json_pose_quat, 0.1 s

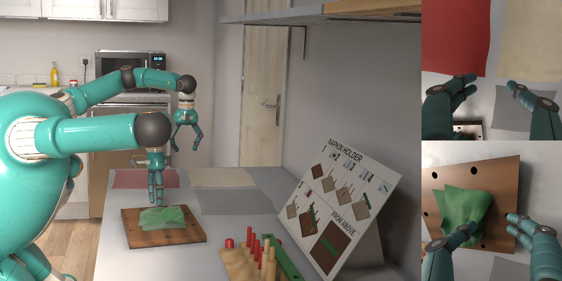R 413 -121 59, 2 -19 -98, -9 98 -19, 52, tips 0 -35 145, 12 34 147, -12 34 147. L 540 206 144, -1 1 -100, 100 1 0, 52, tips 0 35 145, 12 -34 146, -12 -34 146. Base. Camera 310 -1509 559, 18 96 -22, 98 -18 3
{"right": {"position": [0.413, -0.121, 0.059], "rotation": [0.007, -0.044, 0.994, -0.096], "gripper": 0.052, "thumb": [0.000, -0.035, 0.145], "index": [0.012, 0.034, 0.147], "middle": [-0.012, 0.034, 0.147]}, "left": {"position": [0.540, 0.206, 0.144], "rotation": [0.004, -0.705, -0.709, -0.001], "gripper": 0.052, "thumb": [0.000, 0.035, 0.145], "index": [0.012, -0.034, 0.146], "middle": [-0.012, -0.034, 0.146]}, "base": [0.000, 0.000, 0.000]}

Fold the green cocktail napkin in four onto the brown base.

{"right": {"position": [0.412, -0.110, 0.070], "rotation": [0.007, -0.044, 0.997, -0.069], "gripper": 0.053, "thumb": [0.000, -0.036, 0.145]}, "left": {"gripper": 0.053}}
